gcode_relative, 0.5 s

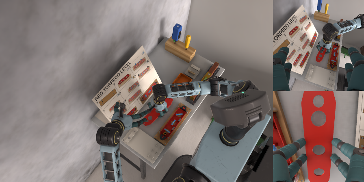R 421 -125 847, 0 0 -100, 99 -14 0, 48, tips 19 -32 131, 19 33 131, -19 33 131, -19 -32 131. L 435 83 1181, 17 -76 -63, -96 -28 9, 112, tips 19 66 131, 19 -66 131, -19 -66 131, -19 66 131. Base. Camera 115 412 2204, 31 -37 -88, -80 -60 -3

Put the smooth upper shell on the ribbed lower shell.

T1 G91 G1 X-80.1 Y-0.8 Z6.7 A0.0 B0.0 C5.0 S33.8
T1 M100 (index) 0.0 -0.6 -0.9
